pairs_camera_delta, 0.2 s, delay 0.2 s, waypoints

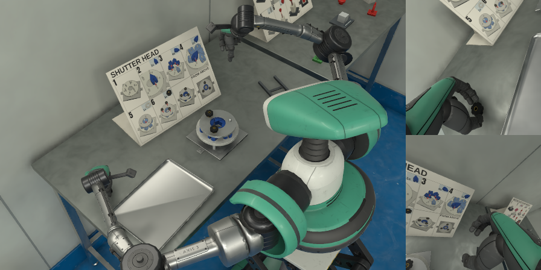R 86 -287 1383, 0 66 75, -25 -72 64, 46, tips 15 17 124, 24 77 125, 6 77 125, -10 40 66, -21 39 60. L -320 181 1336, -1 66 75, 28 72 -64, 27, tips 16 -25 124, 23 -66 126, 6 -67 125, -9 -40 66, -21 -39 59. Base. Camera 1152, 0 -66 -75

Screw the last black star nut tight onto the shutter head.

R: position x=+1 y=+0 z=-1 rotation rx=-0.1 ry=-0.2 rz=+0.0 grip=+1 thumb thumb_x=+0 thumb_y=+0 thumb_z=+0 index index_x=+0 index_y=+0 index_z=+0 middle middle_x=+0 middle_y=+0 middle_z=+0 ring ring_x=+0 ring_y=+0 ring_z=+0 little little_x=+0 little_y=+0 little_z=+0 | L: position x=+0 y=+5 z=+6 rotation rx=-0.1 ry=-0.2 rz=+0.0 grip=-19 thumb thumb_x=+0 thumb_y=-8 thumb_z=-2 index index_x=+0 index_y=+7 index_z=-1 middle middle_x=+0 middle_y=+6 middle_z=-1 ring ring_x=+0 ring_y=+0 ring_z=-1 little little_x=+0 little_y=+0 little_z=+0 | base forward=+0 left=+0 turn_left=+0.1
